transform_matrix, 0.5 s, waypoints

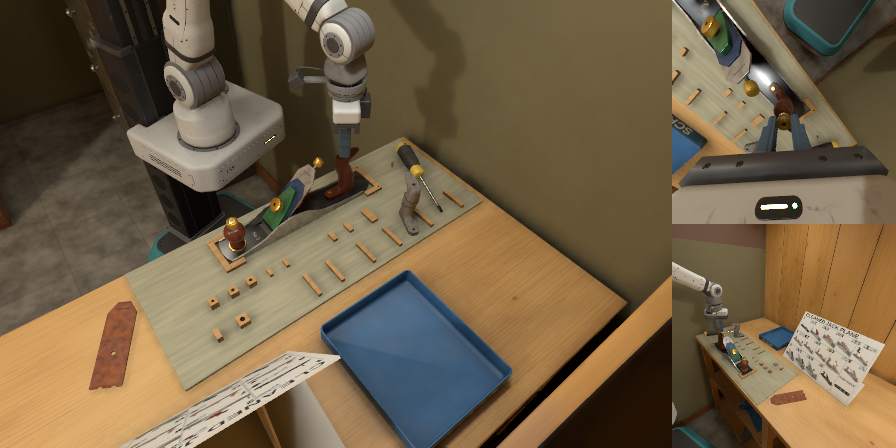R 511 -18 953, 0 0 -100, -60 80 0, 19. Camera 893 -594 1510, -38 54 -75, 81 58 1
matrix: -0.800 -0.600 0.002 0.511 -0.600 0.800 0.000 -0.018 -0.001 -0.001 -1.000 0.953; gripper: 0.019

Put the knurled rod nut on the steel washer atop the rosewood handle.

matrix: -0.836 0.549 -0.001 0.510 0.549 0.836 -0.001 -0.018 0.000 -0.002 -1.000 0.952; gripper: 0.013
